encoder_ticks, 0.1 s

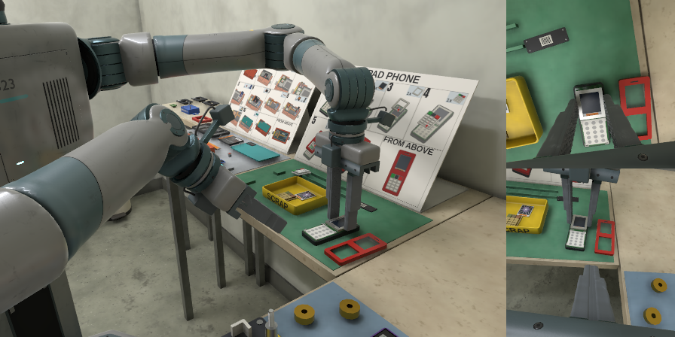R joints 83 32 -89 130 -133 63 -123, 557 38 88, 46 54 -71, 76 -65 0, 0. L joints 93 36 -99 95 92 -83 108, 642 197 26, 0 0 -100, 76 -65 -1, 40. Torso joints 623. Base. Camera 739 -508 422, -35 86 -38, 93 36 -4
2987,2413,1033,3526,529,2767,648,0,3108,2455,918,3125,3094,1109,3279,40,623,0,0,2048

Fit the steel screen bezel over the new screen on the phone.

2987,2413,1032,3525,530,2766,647,0,3098,2454,916,3121,3087,1116,3277,30,623,0,0,2048
